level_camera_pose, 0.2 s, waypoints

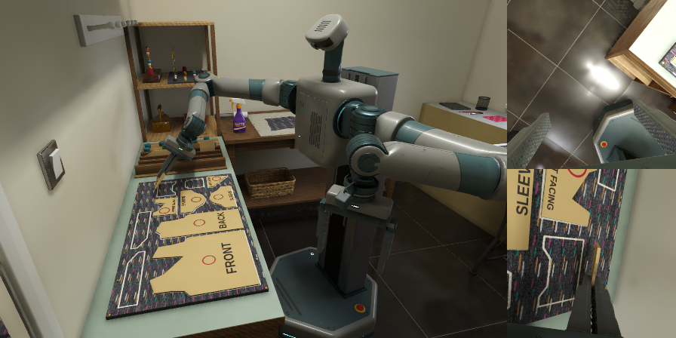R -395 597 1178, -60 79 -12, -77 -61 -16, 3. L 220 507 569, 0 100 0, -85 0 53, 128. Base. Camera 679, 0 44 90, 100 1 0
R401649544440579488423439484003 L555627392500600500415500553128 B500500500

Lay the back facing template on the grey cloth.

R401650544440579488422439485000 L555627393500600500416500554128 B500499500
